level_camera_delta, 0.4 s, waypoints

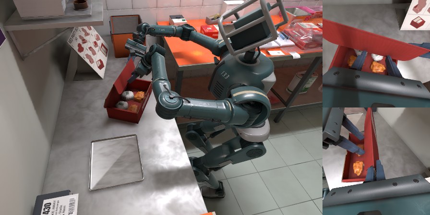R -157 594 918, -35 63 -69, -93 -35 15, 4. L -134 612 824, -62 77 12, 19 0 98, 55. Base. Camera 1588, 2 71 70, 100 -3 0

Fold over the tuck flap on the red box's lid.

R504500497500496499496 L522476490500501500501 B500500500
